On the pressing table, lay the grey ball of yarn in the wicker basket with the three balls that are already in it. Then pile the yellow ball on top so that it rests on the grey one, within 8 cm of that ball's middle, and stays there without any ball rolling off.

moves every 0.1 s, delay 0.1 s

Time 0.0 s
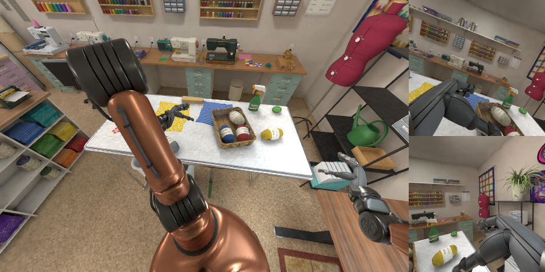C552 R622615306470550581581468549081t513490603i518589604m503590605r489590602e594542216 L485610372591533527527504404080t513510603i518411604m503411605r489410602e462530306

hold
R500502500 L500502500
R500508500e500509500 L500508500e500509500
R500516500e499517499 L500516500e501517499
R500523499e500522500 L500523499e500522500
R500526499e502524502 L500526499e498525504
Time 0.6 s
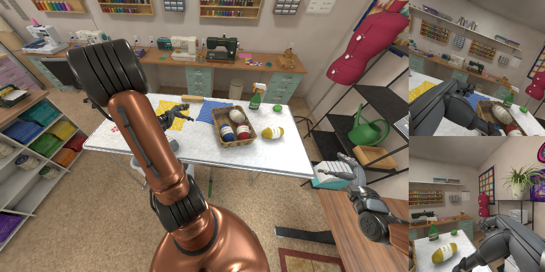C552 R622615306470550581581468549081t513490603i518589604m503590605r489590602e594541216 L485610372591533527527504404080t513510603i518411604m503411605r489410602e462529307

R500525500e502524502 L500525500e498523504
R500521500e501521500 L500521501e499521501
R500519500e500520500 L500519500e500519499
R500519500e500520500 L500519499e500520499
R500517500e499519499 L500517499e501519498
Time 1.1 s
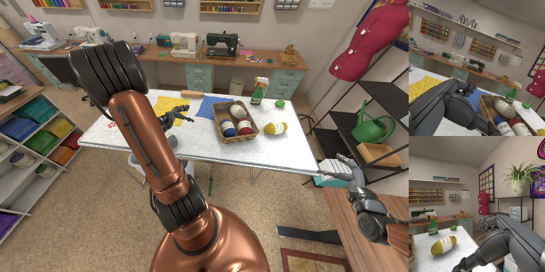C552 R622616306470550581581468549081t513490603i518589604m503590605r489590602e595542217 L486611372591533527527504404080t513510603i518411604m503411605r489410602e461530308

R500513500e497516497 L499513500e503516494
hold
hold
hold
L500501500
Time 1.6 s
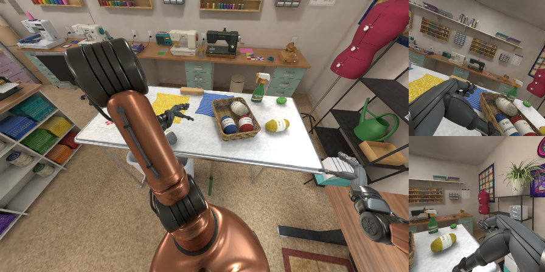C552 R622614306470549581581468549081t513490603i518589604m503590605r489590602e594542216 L485609372591533527527504404080t513510603i518411604m503411605r489410602e462529306

hold
hold
Lt500503499i500496498m500498499
Lt500510495i500489494m500492496r500495498
Lt499516491i500484491m500488493r500490494
Lt499517488i500483489m500482488r500482488
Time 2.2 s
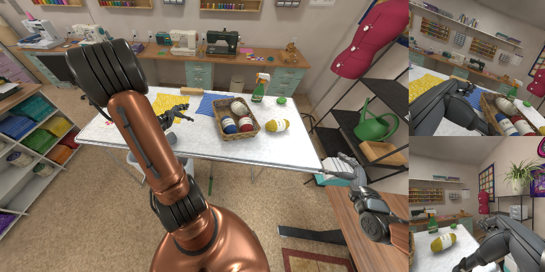C552 R622615306470550581581468549081t513490603i518589604m503590605r489590602e594542216 L485610372591533527527504404080t513516601i518407603m503406603r489408601e462530306

Lt498512490i500486489r500486490
Li500490492m500491493
Li500495494m500496496r500494495
Lt501501498
L499500500500500501500t502498502i500502501m500502502r500501500
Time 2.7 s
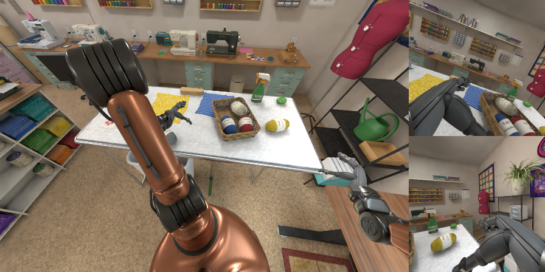C552 R622615306470550581581468549081t513490603i518589604m503590605r489590602e594542216 L485610372591533527527504404080t511531590i518390591m503390591r489390589e462530306

L496502499501502503500t502498501i500504502m500502501
L491504499503503507500t501498502i500502502m500502502
L486506499504504511500t500498502i500503502m500501500
L483507498505506513500t500495504i500503502m500502501
L481508497506507515500t500500501i500500499m500501500
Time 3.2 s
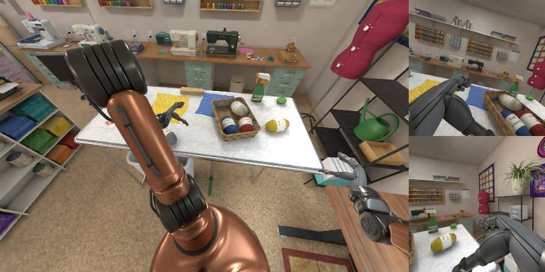C552 R622615306470550581581468549081t513490603i518589604m503590605r489590602e594542216 L481612371587543524521512403080t513528592i518394593m503392593r489392590e461530307

L480509497506507516500t500501499
L480509498506507516500i500498499m500499500
L480509498506507516500i500499500
L480510498506507516500
L480510497506507516500
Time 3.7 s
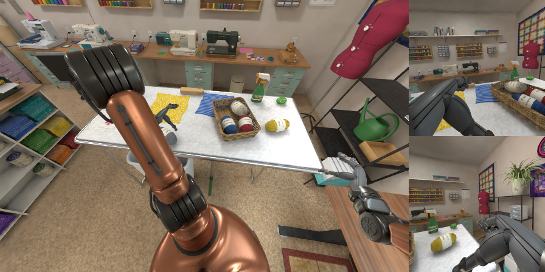C552 R622615306470550581581468549081t513490603i518589604m503590605r489590602e594542216 L470618370574564519502527404080t513528592i518393592m503392593r489392590e459532308

L481510497506506516500
L482510498505506515500
L481511498505507516500
L481511498506507516500
L482511498506507516500
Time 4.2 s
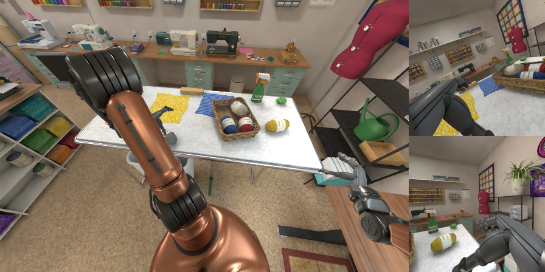C552 R622615306470550581581468549081t513490603i518589604m503590605r489590602e594542216 L458624369554582519481535408080t513528592i518393592m503392593r489392590e457534309

L482512498506507516500
L482513498506507516500
L483513498506507515500
L484514499506507515500
L486515500506506516500
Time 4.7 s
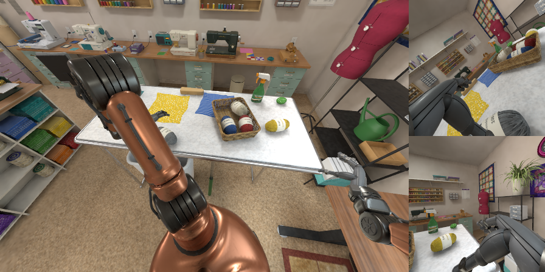C552 R622615306470550581581468549081t513490603i518589604m503590605r489590602e594542216 L447633368529592525456536418080t513528592i518393592m503392593r489392590e454537312

L489515501505506515500
L493515501504506513500
L497513502504504509500
L500508502503502506500
L500504501501501503500
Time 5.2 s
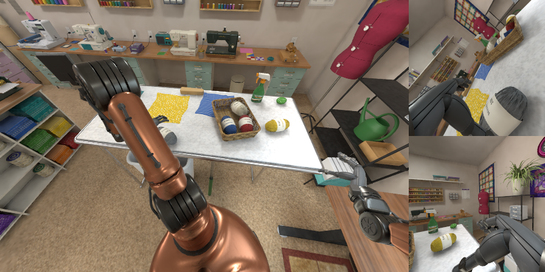C552 R622615306470550581581468549081t513490603i518589604m503590605r489590602e594542216 L443640369512594530442532425080t513528592i518393592m503392593r489392590e452539314

hold
hold
L501500500
L502507504
L502515508t500497503i500506504m500505504r500504504
L503523512t500496503
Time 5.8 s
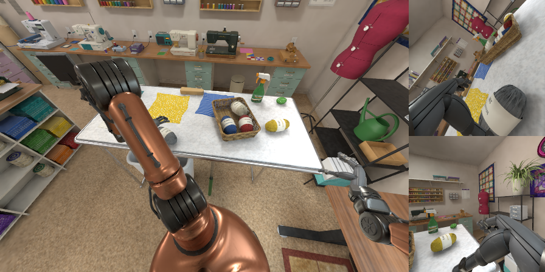C552 R622615306470550581581468549081t513490603i518589604m503590605r489590602e594542216 L444641370511595531442531425080t513528592i518393592m503392593r489392590e452540316

R499500500 L504529514500501500500t500494505i500511507m500510507r500509507
L504531513t500490506i500511507m500512508r500512508
L503527511i500510507m500512507r500512507
L503521508t500493504i500503502m500505503r500506503
L502515505t500495503i500508504m500510503r500510503
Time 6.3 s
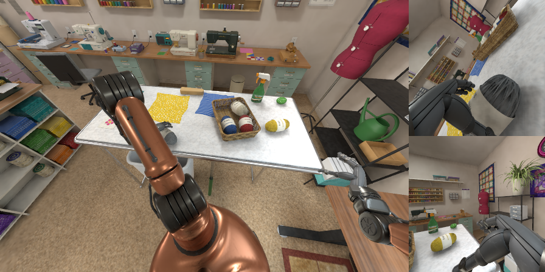C552 R622615306470550581581468549081t513490603i518589604m503590605r489590602e594542216 L445656376511595530441531426080t512519599i517406601m503405603r489405599e448552325

L501509502t500495503i500515503m500512502r500511502
Lt500494503i500514502
L500501500t500494502i500508501m500512500r500513500
L500500500t501501500i500495500m500511500r500512500
Lt501500500i500495500m500504500r500507500
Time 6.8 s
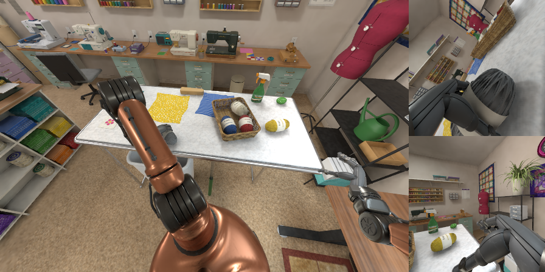C552 R622615306470550581581468549081t513490603i518589604m503590605r489590602e594542216 L446661378511595530441531426080t512513602i517420605m503419606r490419602e447556327

Lt500493502i500506500m500498500r500499500
L500499500t499485504i500512501m500498500r500499500
L503494501t499482505i500512501m500499500
L507487504i500505500m500502500r501502500
L513478507500501501500t499485504i500509500m500507500r501503500
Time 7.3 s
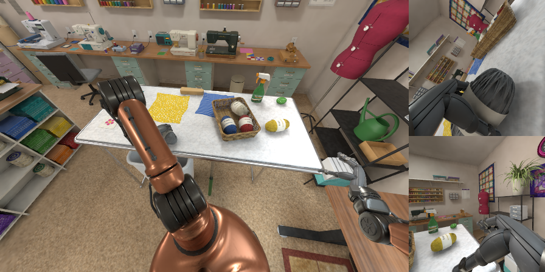C552 R622615306470550581581468549081t513490603i518589604m503590605r489590602e594542216 L447659378511595530441531425076t512509604i517421606m503420605r489421602e448554326

L518470509500502502500
L524464513499503502500t499487503i500510500
L529461516498504502500r500504500
L533462519498504502500
L537465521498504502500r500504500
